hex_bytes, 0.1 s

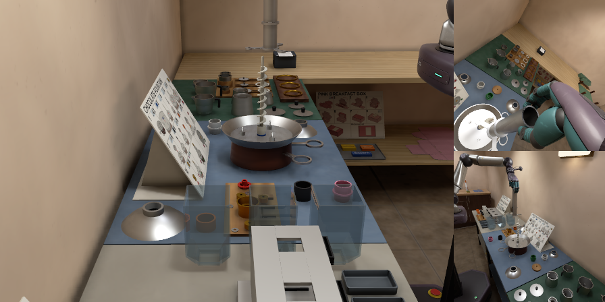R 118 67 1413, 0 100 0, 5 0 100, 30, tips 15 23 124, 24 68 125, 6 68 125, -10 43 56, -22 42 51. Base. Camera 642, 0 39 92, 100 1 0

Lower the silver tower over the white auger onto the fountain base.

82F858842800800800D54800800800800800800800800800800800800800800800800800800
